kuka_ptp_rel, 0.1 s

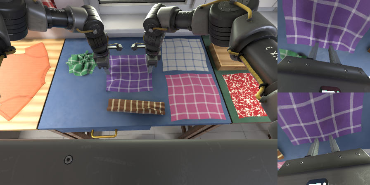R joints 86 1 -113 64 -65 7 62, 586 -59 811, 0 4 -100, 100 4 0, 34. L joints 91 16 -120 79 -59 7 68, 576 166 812, 0 -3 -100, -100 -5 0, 34. Torso joints 733. Base. Head 0 62. Camera 115 0 1409, 47 0 -88, 0 -100 0

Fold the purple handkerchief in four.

R: PTP_REL {A1 -0.24, A2 -0.08, A3 -0.12, A4 -0.25, A5 0.19, A6 -0.07, A7 -0.12}
L: PTP_REL {A1 0.09, A2 -0.23, A3 -0.76, A4 -0.02, A5 0.72, A6 0.20, A7 0.29}
